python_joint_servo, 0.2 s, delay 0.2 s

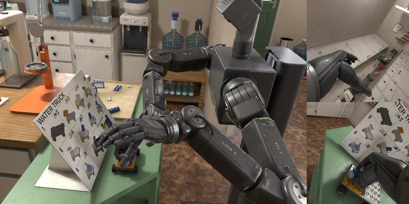R joints 93 -20 -108 78 59 -80 105, 444 217 60, 1 -1 -100, 100 1 1, 14, tips 12 20 104, 12 58 105, 6 36 57, -8 34 51, -18 34 46. L joints -35 63 55 139 1 -68 63, 420 519 337, 66 56 -50, -38 -32 -87, 81, tips 13 10 103, 18 -89 104, 3 -90 105, -11 -90 102, -24 -88 86. Torso joints 717. Base. Camera 328 950 690, 3 -88 -47, -100 -6 4
right.servo_j([1.621, -0.357, -1.880, 1.358, 1.031, -1.401, 1.838])
right.gripper.move(0.014)
right.move_thumb(0.012, 0.020, 0.104)
right.move_index(0.012, 0.058, 0.105)
right.move_middle(0.006, 0.036, 0.057)
right.move_ring(-0.008, 0.034, 0.051)
right.move_little(-0.018, 0.034, 0.046)
left.servo_j([-0.604, 1.093, 0.964, 2.426, 0.017, -1.185, 1.098])
left.gripper.move(0.081)
left.move_thumb(0.013, 0.010, 0.103)
left.move_index(0.018, -0.089, 0.104)
left.move_middle(0.003, -0.090, 0.105)
left.move_ring(-0.011, -0.090, 0.102)
left.move_little(-0.024, -0.088, 0.086)
torso.move(0.717)
base.move(0.000, 0.000, 0.000)

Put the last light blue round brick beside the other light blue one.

right.servo_j([1.601, -0.374, -1.898, 1.327, 1.024, -1.396, 1.828])
right.gripper.move(0.000)
right.move_thumb(0.016, 0.049, 0.093)
right.move_index(0.018, 0.030, 0.094)
right.move_middle(0.006, 0.036, 0.054)
right.move_ring(-0.008, 0.034, 0.049)
right.move_little(-0.018, 0.035, 0.044)
left.servo_j([-0.603, 1.096, 0.961, 2.422, 0.017, -1.184, 1.100])
left.move_middle(0.003, -0.089, 0.105)
